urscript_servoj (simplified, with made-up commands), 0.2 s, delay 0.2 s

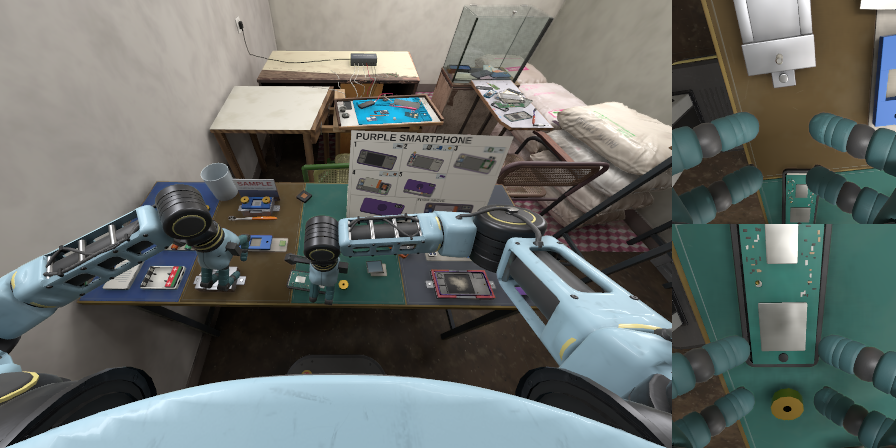R joints 65 14 -95 103 64 -85 100, 340 26 17, 0 0 -100, 99 -16 0, 35, tips 19 -26 110, 19 26 110, -19 26 110, -19 -26 111. L joints 28 66 -41 133 67 -96 -134, 347 244 90, 0 0 -100, 99 -16 0, 26, tips 19 21 109, 19 -21 109, -19 -21 109, -19 21 109. Torso joints 678. Base. Head 0 55. Camera 125 2 594, 57 0 -82, 0 -100 0
right: servoj([1.1389, 0.2500, -1.6573, 1.7968, 1.1160, -1.4850, 1.7415])
right: rq_move(174)
right: set_thumb([0.019, -0.026, 0.110])
right: set_index([0.019, 0.026, 0.110])
right: set_middle([-0.019, 0.026, 0.110])
right: set_ring([-0.019, -0.026, 0.111])
left: servoj([0.4852, 1.1437, -0.7196, 2.3130, 1.1627, -1.6810, -2.3357])
left: rq_move(197)
left: set_thumb([0.019, 0.021, 0.109])
left: set_index([0.019, -0.021, 0.109])
left: set_middle([-0.019, -0.021, 0.109])
left: set_ring([-0.019, 0.021, 0.109])
set_torso([0.678])
set_base([0.000, 0.000, 0.0000])
set_head([0.0003, 0.9590])

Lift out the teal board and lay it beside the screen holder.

right: servoj([1.1107, 0.2499, -1.6796, 1.7699, 1.0829, -1.4520, 1.7296])
right: set_ring([-0.019, -0.027, 0.111])
left: rq_move(196)
left: set_ring([-0.019, 0.022, 0.109])
set_base([0.000, 0.000, -0.0001])
